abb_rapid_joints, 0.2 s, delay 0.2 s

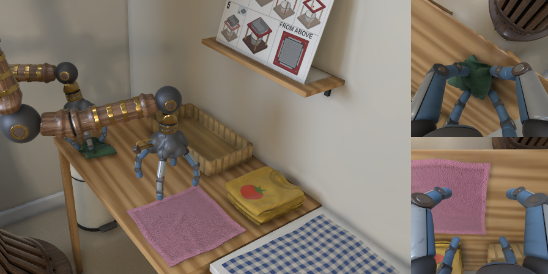R joints 25 7 -11 94 1 -101 -65, 572 -377 109, 0 0 -100, 63 78 0, 165, tips 0 -94 179, 91 0 179, 0 91 179, -91 0 179. L joints -30 -14 5 105 9 -78 16, 441 50 39, 15 -21 -97, -98 12 -18, 73, tips 0 46 179, 45 0 179, 0 -46 178, -45 0 179. Torso joints 595. Base. Camera 44 -1465 998, 45 73 -52, 87 -50 5
T_ROB_R: MoveAbsJ [25.2,7.1,-10.8,94.2,1.4,-101.3,-65.3], vmax, fine, tool0;
T_ROB_R: g_MoveTo 164.5;
T_ROB_R: Set_thumb [0.0,-93.5,179.0];
T_ROB_R: Set_index [90.8,-0.2,178.9];
T_ROB_R: Set_middle [-0.1,90.6,179.0];
T_ROB_R: Set_ring [-91.2,0.0,179.0];
T_ROB_L: MoveAbsJ [-29.8,-14.5,5.4,105.1,8.7,-77.7,15.6], vmax, fine, tool0;
T_ROB_L: g_MoveTo 72.8;
T_ROB_L: Set_thumb [0.0,46.1,178.5];
T_ROB_L: Set_index [45.2,0.0,178.7];
T_ROB_L: Set_middle [0.3,-46.4,178.5];
T_ROB_L: Set_ring [-44.7,0.0,178.7];
Set_torso [594.6];
Set_base [0.0,0.0,0.0];

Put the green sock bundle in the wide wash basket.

T_ROB_R: MoveAbsJ [25.2,7.2,-10.8,94.1,1.4,-101.3,-65.3], vmax, fine, tool0;
T_ROB_R: g_MoveTo 136.3;
T_ROB_R: Set_thumb [0.0,-81.7,179.0];
T_ROB_R: Set_index [71.5,-0.2,178.9];
T_ROB_R: Set_middle [-0.1,71.9,179.0];
T_ROB_R: Set_ring [-71.6,0.0,179.0];
T_ROB_L: MoveAbsJ [-29.7,-14.0,5.4,102.3,8.9,-75.6,14.5], vmax, fine, tool0;
T_ROB_L: g_MoveTo 61.4;
T_ROB_L: Set_thumb [0.0,39.9,178.4];
T_ROB_L: Set_index [38.0,-0.1,178.6];
T_ROB_L: Set_middle [0.3,-41.3,178.5];
T_ROB_L: Set_ring [-36.8,0.0,178.7];
